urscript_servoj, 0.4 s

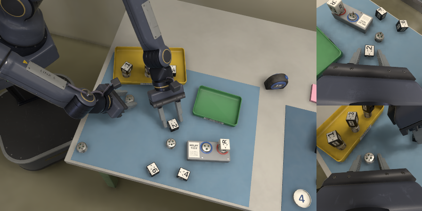R joints -53 88 -15 55 -115 -40 82, 402 389 20, -14 69 -71, 98 19 0, 47. L joints 55 43 17 93 69 11 56, 545 486 29, 70 -6 -71, -8 -100 0, 48. Torso joints 513. Camera 808 243 865, -36 24 -90, 46 89 6
servoj([-0.9258, 1.5311, -0.2700, 0.9632, -2.0100, -0.7035, 1.4358]) # right
rq_move(145) # right
servoj([0.9584, 0.7470, 0.3046, 1.6268, 1.1996, 0.1969, 0.9818]) # left
rq_move(145) # left
set_torso([0.513])

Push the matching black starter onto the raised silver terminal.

servoj([-0.9234, 1.5350, -0.2679, 0.9622, -2.0079, -0.7007, 1.4316]) # right
servoj([0.9686, 0.7573, 0.3197, 1.6239, 1.1992, 0.1881, 0.9725]) # left
